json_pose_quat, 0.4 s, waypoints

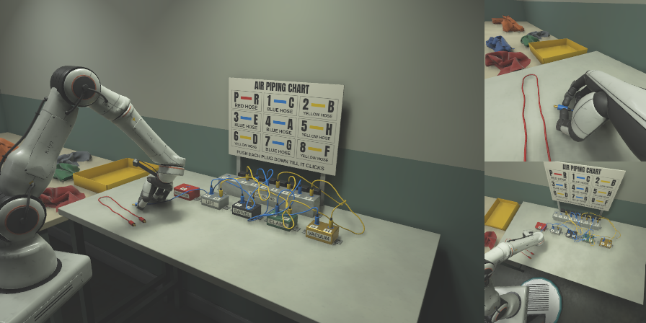R 563 -54 -3, -16 47 -87, 94 33 1, 0, tips 26 51 154, 29 78 156, 9 62 95, -14 58 85, -30 58 76. Base. Camera -599 -744 596, 93 22 -30, 24 -97 1
{"arm": {"position": [0.563, -0.054, -0.003], "rotation": [0.207, -0.557, -0.790, -0.151], "gripper": 0.000, "thumb": [0.026, 0.051, 0.154], "index": [0.029, 0.078, 0.156], "middle": [0.009, 0.062, 0.095], "ring": [-0.014, 0.058, 0.085], "little": [-0.030, 0.058, 0.076]}, "base": [0.000, 0.000, 0.000]}

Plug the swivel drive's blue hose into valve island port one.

{"arm": {"position": [0.563, -0.053, 0.002], "rotation": [0.203, -0.557, -0.791, -0.151], "thumb": [0.026, 0.067, 0.147], "index": [0.029, 0.063, 0.148], "middle": [0.009, 0.063, 0.090], "ring": [-0.015, 0.059, 0.081], "little": [-0.030, 0.059, 0.072]}}
